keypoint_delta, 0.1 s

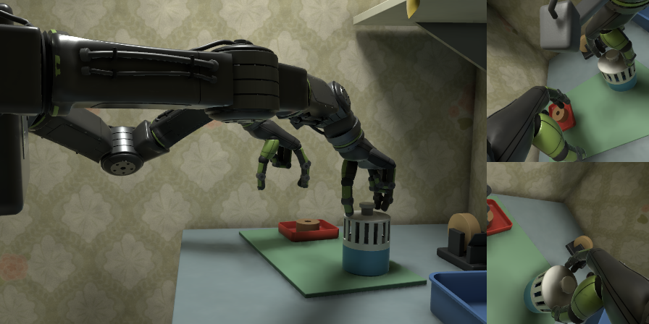R 232 209 951, 5 100 -5, 83 -1 56, 70, tips 14 4 124, 24 90 125, 6 89 125, -10 40 64, -22 40 58. L 83 182 1060, 0 100 -1, -93 0 -37, 81, tips 15 1 124, 24 -95 126, 6 -94 125, -10 -40 66, -21 -39 60. Base. Camera 344, 0 13 99, 100 0 0

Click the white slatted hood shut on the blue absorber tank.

R500489501497500497504500502t500500500i500500500m500499499r500500501l500500500 L500500500496500498504500502t500500500i500500500m500499500r500500500l500500500 B500500500
